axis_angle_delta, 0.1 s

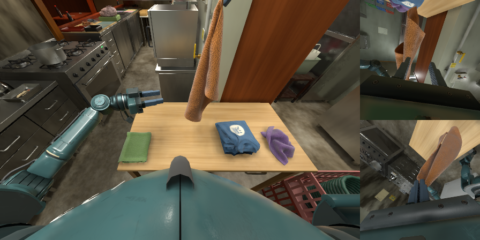R 537 -113 1404, 14 59 -79, -60 -59 -55, 2. L 512 91 1114, 34 -94 -8, 94 34 -1, 48. Base. Head 0 49. Camera 107 1 1428, 66 0 -75, 0 -100 0

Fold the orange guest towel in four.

right position: 0.0 -0.1 0.0; rotation: 0.09 -0.26 0.96 0.1; gripper: 0.0
left position: 0.0 -0.1 0.0
base: -0.3 1.6 0.0
